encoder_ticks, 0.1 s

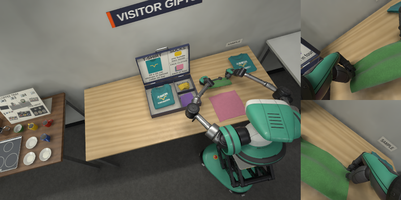R joints 78 32 -64 81 45 -67 46, 680 -115 821, 0 9 -100, 100 2 1, 2, tips 15 34 125, 21 51 126, 2 49 126, -12 47 121, -28 49 110. L joints 104 33 -102 83 60 -54 66, 670 94 821, 1 -10 -99, -100 -2 -1, 0, tips 15 -39 124, 23 -52 126, 4 -53 125, -13 -47 122, -28 -49 109. Torso joints 167. Base. Camera -147 583 2270, 48 4 -87, -21 -96 -16
2936,2407,1323,2967,2559,1280,2574,2,15,34,125,21,51,126,2,49,126,-12,47,121,-28,49,110,3229,2419,893,2994,2735,1430,2804,0,15,-39,124,23,-52,126,4,-53,125,-13,-47,122,-28,-49,109,167,0,0,2048

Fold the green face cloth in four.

2950,2415,1312,2977,2570,1273,2582,0,19,70,109,19,32,117,5,40,121,-12,46,121,-27,48,110,3237,2424,897,3005,2741,1418,2802,0,19,-71,109,19,-32,117,5,-47,121,-13,-47,122,-28,-50,109,166,0,0,2048
